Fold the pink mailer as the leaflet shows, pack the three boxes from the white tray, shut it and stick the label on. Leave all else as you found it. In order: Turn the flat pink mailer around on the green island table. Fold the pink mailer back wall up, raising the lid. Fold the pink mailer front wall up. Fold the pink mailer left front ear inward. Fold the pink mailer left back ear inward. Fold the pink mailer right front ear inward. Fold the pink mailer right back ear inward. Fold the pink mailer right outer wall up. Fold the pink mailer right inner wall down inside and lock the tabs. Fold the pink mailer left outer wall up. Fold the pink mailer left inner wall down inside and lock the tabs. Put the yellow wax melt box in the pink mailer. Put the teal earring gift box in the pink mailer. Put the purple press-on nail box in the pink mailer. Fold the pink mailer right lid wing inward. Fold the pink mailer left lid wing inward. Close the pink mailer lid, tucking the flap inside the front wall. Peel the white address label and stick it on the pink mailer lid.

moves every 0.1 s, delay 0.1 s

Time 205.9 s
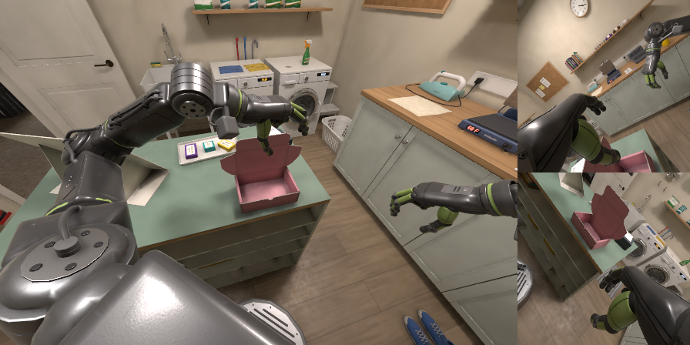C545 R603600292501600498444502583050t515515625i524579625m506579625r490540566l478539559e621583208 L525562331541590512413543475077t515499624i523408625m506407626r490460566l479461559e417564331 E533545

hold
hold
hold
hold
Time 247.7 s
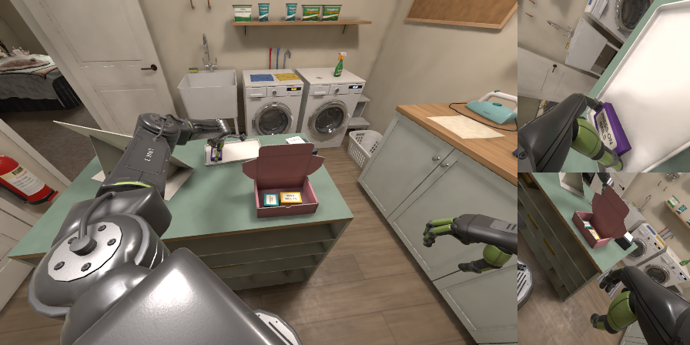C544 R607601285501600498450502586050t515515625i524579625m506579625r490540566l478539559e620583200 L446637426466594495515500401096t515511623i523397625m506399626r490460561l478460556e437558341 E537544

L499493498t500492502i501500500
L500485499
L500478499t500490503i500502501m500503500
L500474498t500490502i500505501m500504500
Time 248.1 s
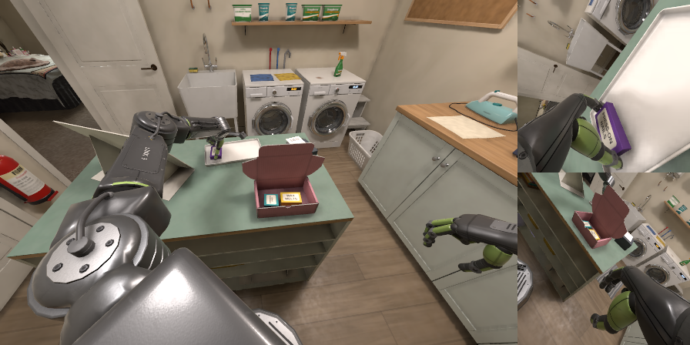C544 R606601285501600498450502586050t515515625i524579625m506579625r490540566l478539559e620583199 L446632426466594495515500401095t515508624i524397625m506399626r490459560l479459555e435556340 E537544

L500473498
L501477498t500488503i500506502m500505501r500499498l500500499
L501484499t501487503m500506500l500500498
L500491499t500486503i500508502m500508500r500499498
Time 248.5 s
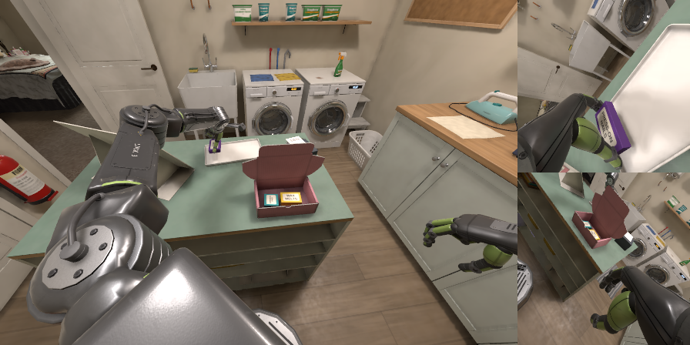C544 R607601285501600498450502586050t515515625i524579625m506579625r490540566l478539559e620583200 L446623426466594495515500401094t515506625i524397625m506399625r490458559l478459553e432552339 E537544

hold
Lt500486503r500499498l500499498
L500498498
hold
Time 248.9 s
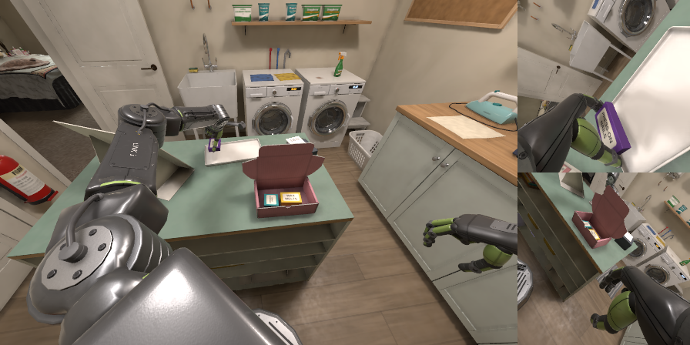C544 R607601285501600498450502586050t515515625i524579625m506579625r490540566l478539559e620583199 L446622426466594495515500401092t515507625i524399626m507400625r490458557l478459552e432552339 E537544

L503495495500502500500
L507491490500504500500
L514483481500507500500
L521476472500511500500
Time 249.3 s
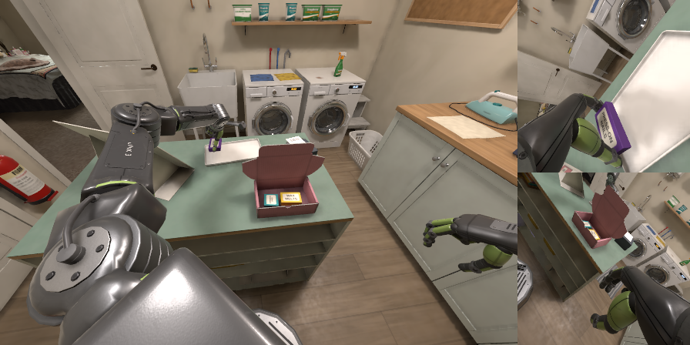C544 R606601285501600498450502586050t515515625i524579625m506579625r490540566l478539559e620583199 L451618420465594497507500400092t515507625i524399626m507400625r490457557l478458551e427550337 E537544

L526471466500513500500e476488487
L528469463500514500500e478490487
L529468462500515500500e481492488
L529468463499515500500
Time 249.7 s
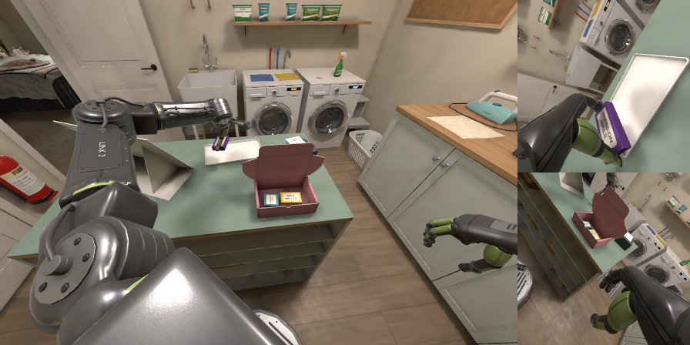C544 R607601285501600498450502586050t515515625i524579625m506579625r490540566l478539559e620583200 L461606408465594505488501401092t515507625i524399626m507400625r490457557l478458551e417546331 E537544

L529468463499515500500
L529468462499515500500
L529468462499515500500
L529468462499515500500
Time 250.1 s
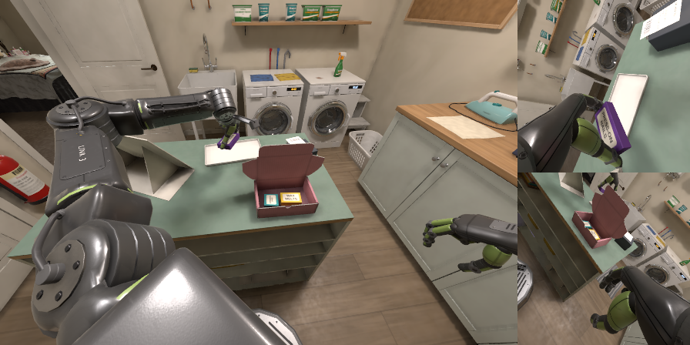C544 R607601285501600498450502586050t515515625i524579625m506579625r490540566l478539559e620583200 L475592390468594513464500407092t515507625i524399626m507400625r490457557l478458551e412545328 E537544

L529468462499515500500
L529469462500515500500
L529469462500516499500e504487500
L529470461499516500500
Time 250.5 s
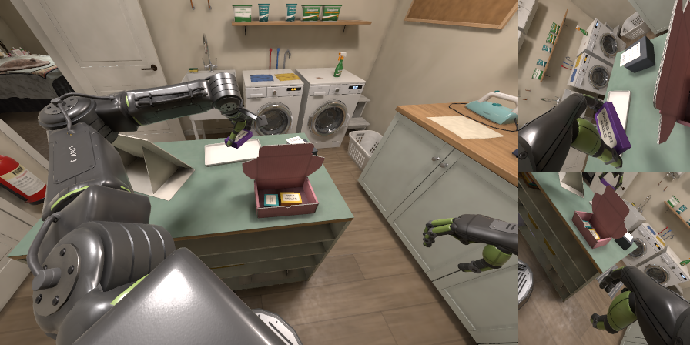C544 R607601285501600498450502586050t515515625i524579625m506579625r490540566l478539559e620583200 L487578374472594520443501418092t515507625i524399626m507400625r490457557l478458551e412542327 E537544

L529471461499515500500t501487502i499506501m499508501r500499499
L528473462499515500500
L529479463500516500500
L530489464500516500500
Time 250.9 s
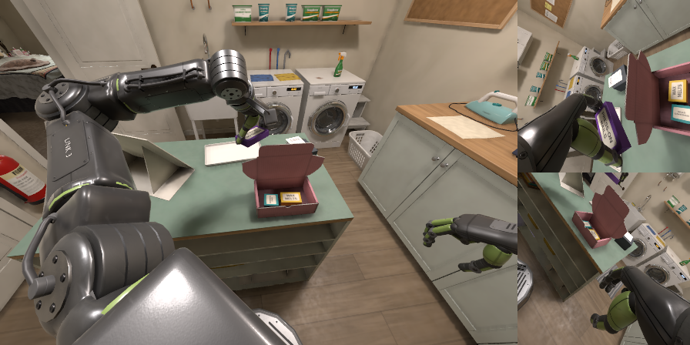C544 R607601285501600498450502586050t515515625i524579625m506579625r490540566l478539559e620583200 L498569360476594526427500431091t516506625i523400625m506400625r490457556l478458551e416536329 E537544

L530501466499516500500
L531511468499517499500e514492506
L530519473500517499500t499488503
L528524479500517500500
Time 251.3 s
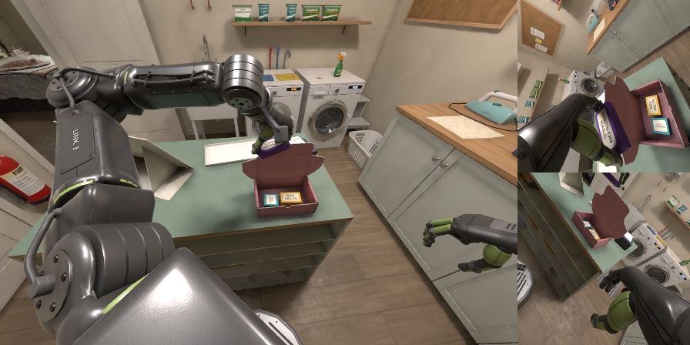C544 R607601285501600498450502586050t515515625i524579625m506579625r490540566l478539559e620583200 L512573347483594531412500452091t516506625i523400625m506400626r490457556l478458551e423532332 E537544

L525532488500515500500
L521540498500513499500
L518545506500512499500
L516548511500512500500e511515508
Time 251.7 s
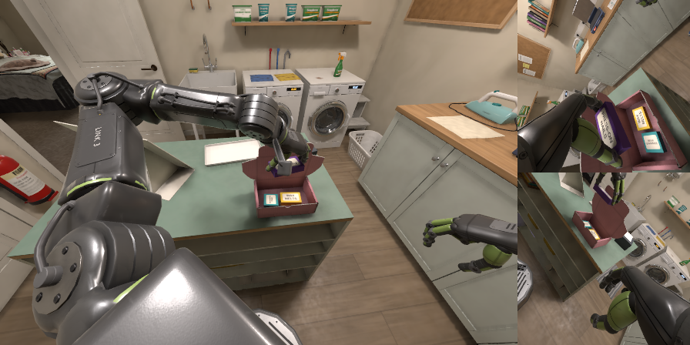C544 R607601285501600498450502586050t515515625i524579625m506579625r490540566l478539559e620583200 L522590345490594533404500471092t515507625i523400625m506400626r490457556l478458551e428537336 E537544

L515550512500512500500
L515549513500511499500t498487502i501504501m500507501
L514547511500510499500
L511545509501508499500
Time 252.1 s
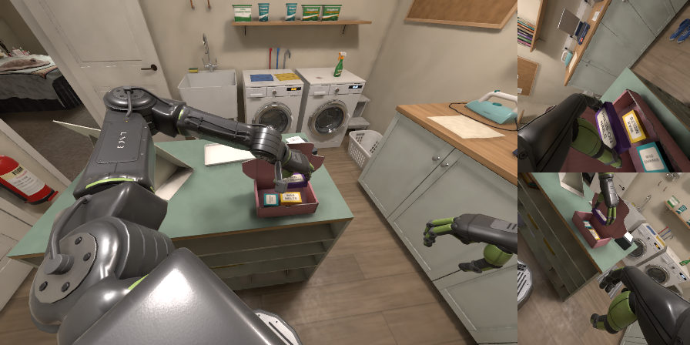C544 R606600285501600498450502586050t515515625i524579625m506579625r490540566l478539559e620583200 L530614350496594534401500489091t514506625i524399625m506400626r490457556l478458551e434545340 E537544

L506541506501505500500e513515506
L502535503
L500526502500501499500
L499521500
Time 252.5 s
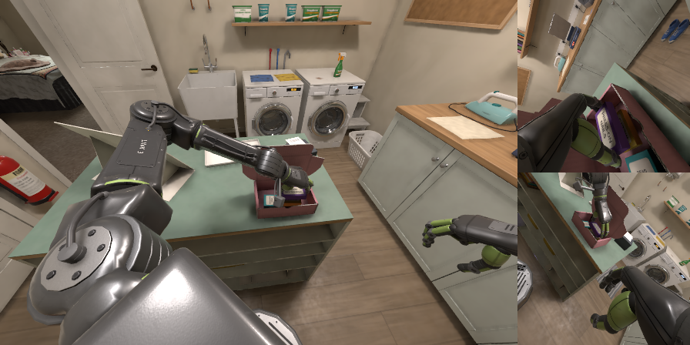C544 R606602285501600498450502586050t515515625i524579625m506579625r490540566l478539559e619584199 L532628352497594534400500493091t514506625i524399625m506400626r490457556l478458551e439552341 E537544

L499513500t501488502m500509500
L499507500
L500502499
L499501499
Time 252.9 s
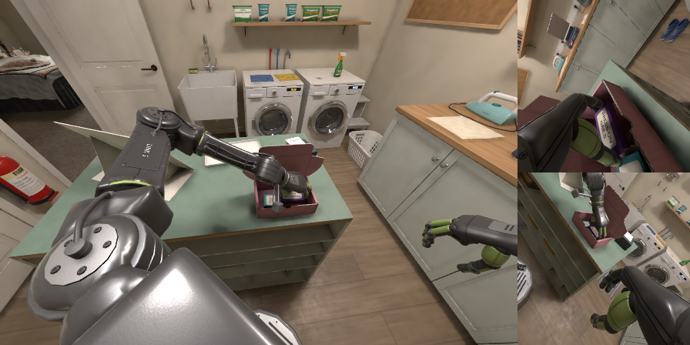C544 R606601285501600498450502586050t515515625i524579625m506579625r490540566l478539559e620584200 L532632352498594534400501493091t514506625i524400625m506400625r490457556l478458551e439555342 E537544

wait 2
Lt500489502m500507501
Lt500495502i500502501m500503501
Lt500501500i500499500m500499500
Lt500502500i500498500m500498500
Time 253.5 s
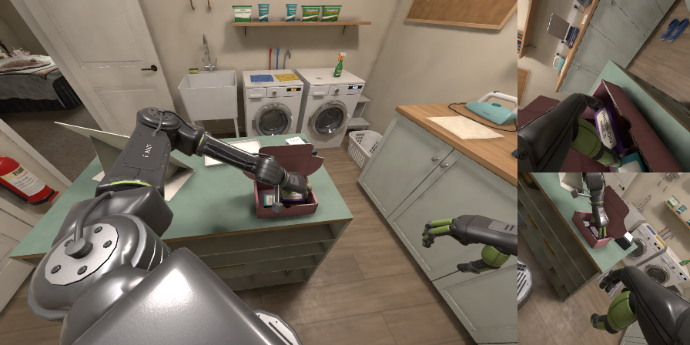C544 R607601285501600498450502586050t515515625i524579625m506579625r490540566l478539559e619584200 L532632352498594534400501493094t514508624i524398625m506399626r490457556l478458551e439555342 E537544

Lt500503499i500497499m500496500
Li500497499m500496500
hold
Lt500501500
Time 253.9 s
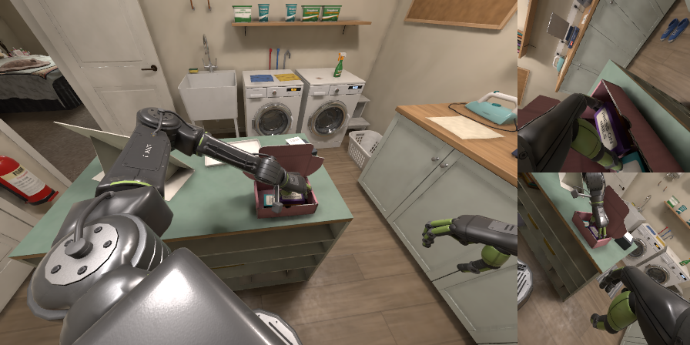C544 R606601285501600498450502586050t515515625i524579625m506579625r490540566l478539559e620584200 L532632352498594534400501493096t514511623i524395625m506396626r490457556l478458551e439555342 E537544

Lm500497500
Lm500497499
Li500498499m500496499
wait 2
Lm500496499
Li501497499
L500497499m500496499
L500492499
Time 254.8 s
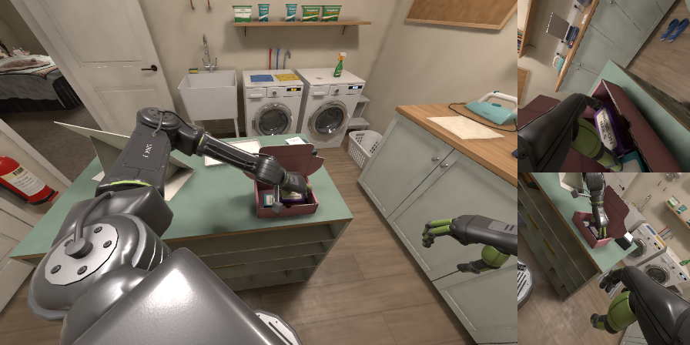C544 R607601285501600498450502586050t515515625i524579625m506579625r490540566l478539559e620584200 L532632352498594534400500493096t514511623i524394624m507394625r490457556l478458551e439555342 E537544

L500485499i500499500
L500478499i500501500
L499474499r500501501l500501501
L499474499t501501500m500501501r500500503l500500503
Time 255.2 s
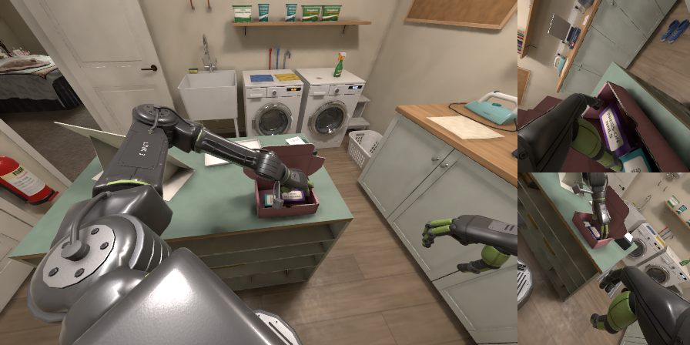C544 R606601285501600498450502586050t515515625i524579625m506579625r490540566l478539559e619584199 L532625352498594534400500493096t514511623i525394624m507392625r490457556l478458551e437551341 E537544

L500478499i499500500r500501505l500501504
L500484500m500502500r500503505l501503504
L499491499r500502506l501502505e501491499
L499496499r500500503e501496500
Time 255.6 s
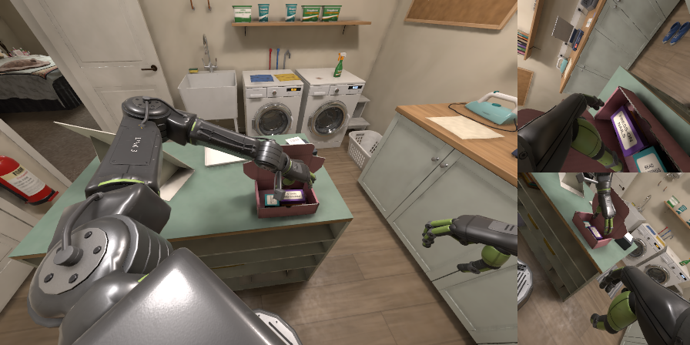C544 R607601285501600498450502586050t515515625i524579625m506579625r490540566l478539559e620583200 L532617352498594534400500493096t515512623i524394624m507394625r490460562l478461556e436546341 E537544

Lr500500503e501500500
Lr500500502l501500502
hold
hold
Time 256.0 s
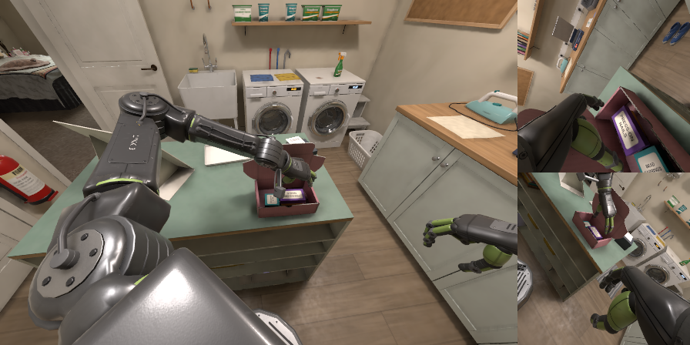C544 R606600285501600498450502586050t515515625i524579625m506579625r490540566l478539559e620583200 L532616352498594534400500493096t515512623i524394624m507394625r490459565l479461559e436546340 E537544

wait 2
L499500500
hold
L499499500
hold
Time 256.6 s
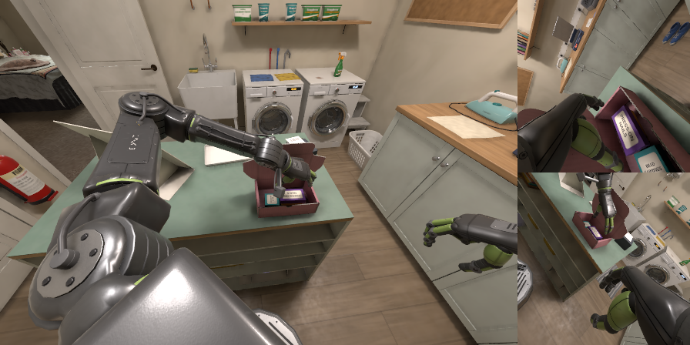C544 R606600285501600498450502586050t515515625i524579625m506579625r490540566l478539559e620583200 L532616352498594534400500493096t515512623i524394624m507394625r490459566l479461560e436546340 E537544

hold
R499499499501502500500 L503495495499498499500
R500498499503505500500 L508490490498496497500
R500498498505509501500 L514483483497492495500
R500498498506513501500 L519477477496489494500
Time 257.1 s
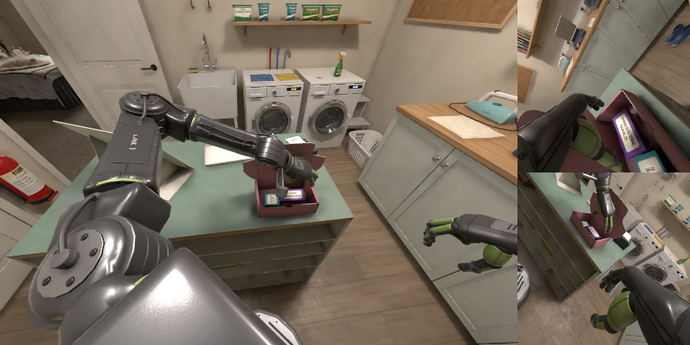C544 R607600285501600501454500589050t515515625i524579625m506579625r490540566l478539559e619584197 L534614350499595532401503488096t515512623i524394624m507394625r490459566l479461560e438546341 E537544

R500499499507514501500 L522473474495488493500
R501499499508515501500 L524472473494488492500e523491504
R500499499508516502500 L524472473494488492500e527489503
R500498499508516502500 L523472472494487492500
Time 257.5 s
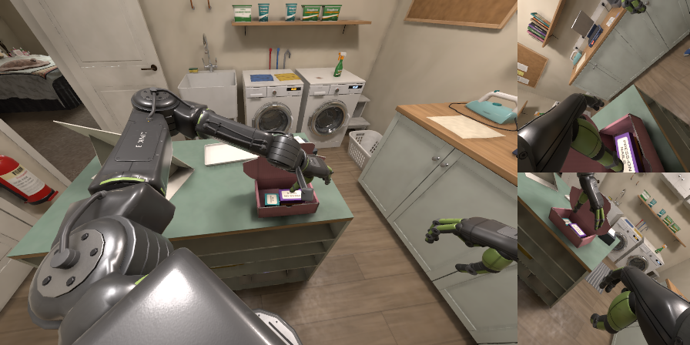C544 R607600286501599512475489596050t515515625i524579625m506579625r490540566l478539559e618585188 L544603338505597524405512470096t515512623i524394624m507394625r490459566l479461560e448542343 E537544

R499499499507515501500 L523472472494487492500
R499498499508515501500 L523472473494487492500
R499499499508515501500 L522474474494488492500
R499499500508515501500 L520476476495489493500e532487496
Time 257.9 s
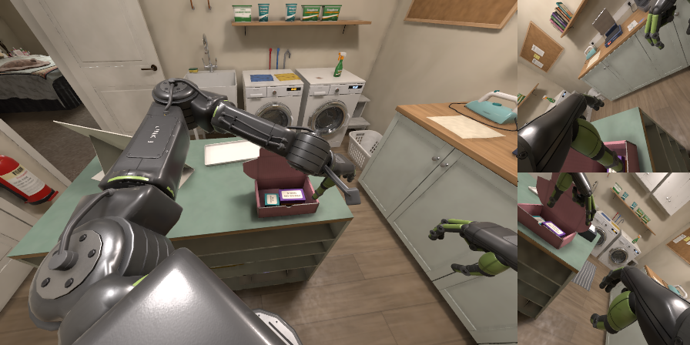C544 R607600286503597523498477597050t515515625i524579625m506579625r490540566l478539559e616587182 L555591326512598517415519451096t515512623i524394624m507394625r490459566l479461560e462539343 E537544

R499499500507515501500 L515481482496492495500
R499498499507516501500 L509487488497495496500
R498498500507515501500 L503494494498497498500
R497498501507513501500
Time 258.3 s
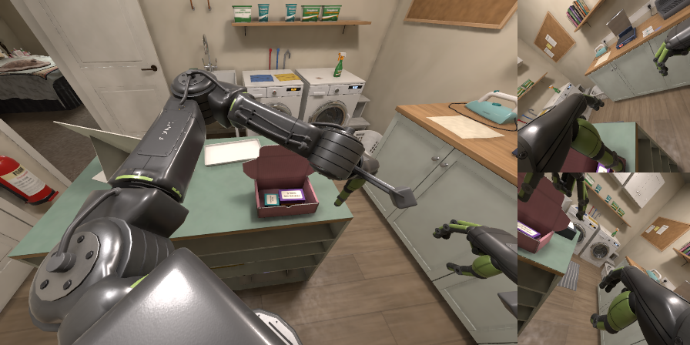C544 R607600287508594534523465591050t515515625i524579625m506579625r490540566l478539559e613591180 L561584319517598513423522440096t515512623i524394624m507394625r490459566l479461560e469535342 E537544

R498499500505510501500
R499499499503507500500
R499499500502504500500
hold
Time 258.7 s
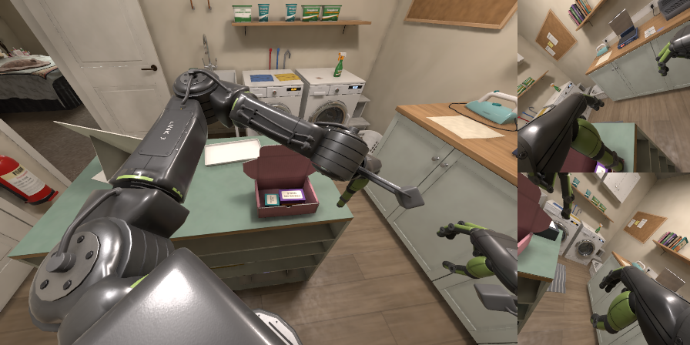C544 R607599287512592538533460586050t515515625i524579625m506579625r490540566l478539559e611595180 L561584319517598513423522440096t515512623i524394624m507394625r490459566l479461560e469535341 E537544

hold
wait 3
L498498500
R498499500
hold
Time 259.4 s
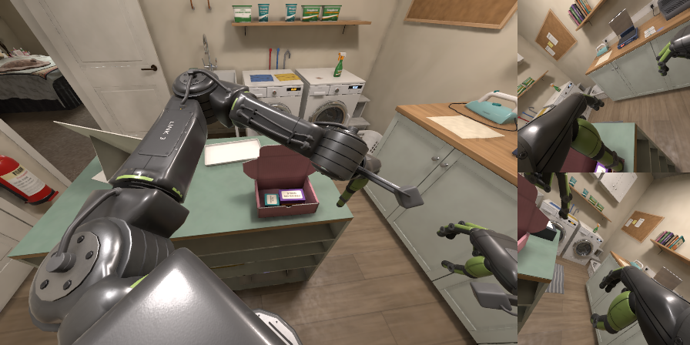C544 R607600287512592538533460585050t515515625i524579625m506579625r490540566l478539559e611595180 L561584319517598513423522440096t515512623i524394624m507394625r490459566l479461560e469535341 E537544

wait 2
B500499503
B501496511
B502491522
B502487534
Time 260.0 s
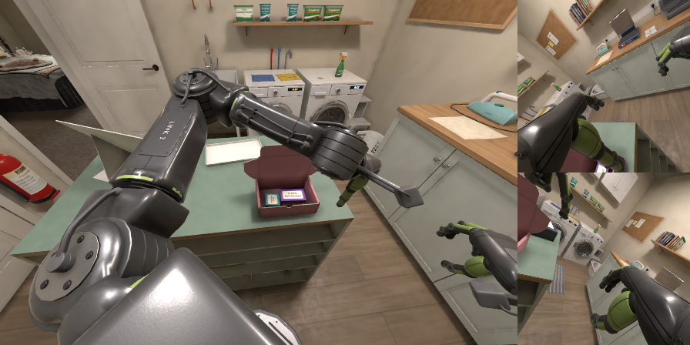C544 R607599287512592538533460585050t515515625i524579625m506579625r490540566l478539559e612595180 L561584319517598513423522440096t515512623i524394624m507394625r490459566l479461560e470535341 E537544

B503483545
B504479555
R500499499 B505476562
B506474568
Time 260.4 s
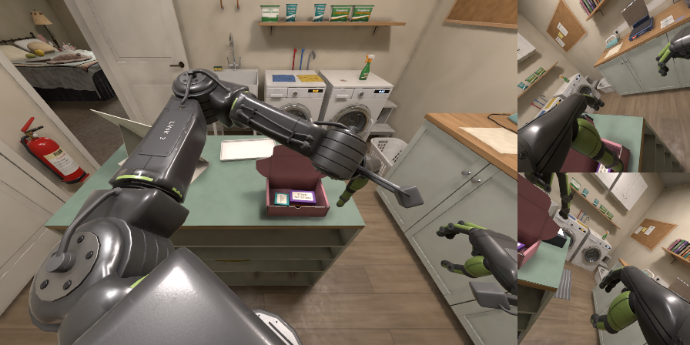C544 R607599287512592538533460585050t515515625i524579625m506579625r490540566l478539559e614595182 L561584319517598513423522440096t515512623i524394624m507394625r490459566l479461560e468535340 E537544

B507473573
B507471577
B507471578
B506471577
